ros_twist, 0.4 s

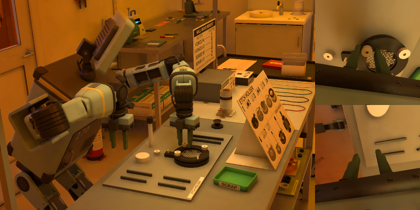R 355 -160 116, 1 0 -100, 100 10 1, 38. L 530 56 57, 0 -1 -100, 99 -13 0, 33. Base. Camera 1175 -1488 832, -42 84 -34, 90 43 -5

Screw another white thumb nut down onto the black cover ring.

right_twist: {linear: {x: 0.000, y: 0.000, z: 0.000}, angular: {x: 0.00, y: 0.00, z: 0.00}}
right_gripper: {position: 0.038}
left_twist: {linear: {x: 0.000, y: 0.001, z: -0.001}, angular: {x: 0.00, y: 0.00, z: 0.31}}
left_gripper: {position: 0.020}
cmd_vel: {linear: {x: 0.000, y: 0.000}, angular: {z: 0.000}}
